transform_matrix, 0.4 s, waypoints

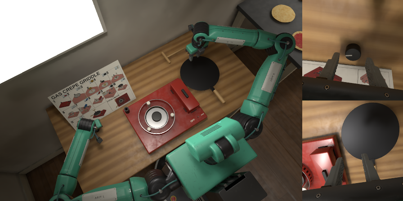R 525 -279 253, 0 0 -100, -1 -100 0, 36. L 533 402 46, 20 -1 -98, 6 100 0, 52. Base. Camera 74 235 1280, 33 -16 -93, -52 -85 -4
right matrix: 1.000 -0.008 -0.001 0.525 -0.008 -1.000 0.003 -0.279 -0.001 -0.003 -1.000 0.253; gripper: 0.036
left matrix: -0.977 0.061 0.204 0.533 0.060 0.998 -0.012 0.402 -0.204 0.001 -0.979 0.046; gripper: 0.052
base: 0.000 0.000 0.000

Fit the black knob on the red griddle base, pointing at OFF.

right matrix: 1.000 -0.008 -0.001 0.526 -0.008 -1.000 0.003 -0.279 -0.001 -0.003 -1.000 0.253
left matrix: -0.978 0.054 0.203 0.538 0.053 0.999 -0.011 0.402 -0.203 0.000 -0.979 0.021
